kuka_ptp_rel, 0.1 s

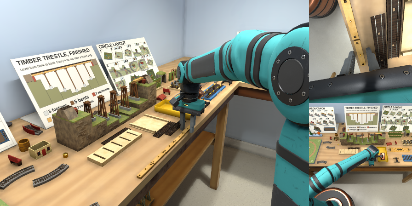R joints -6 1 108 0 71 42, 650 60 12, 0 0 -100, 59 81 0, 28. Base. Camera -134 241 445, 92 -6 -38, -7 -100 -1

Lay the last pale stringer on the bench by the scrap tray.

GRIP(23.3)
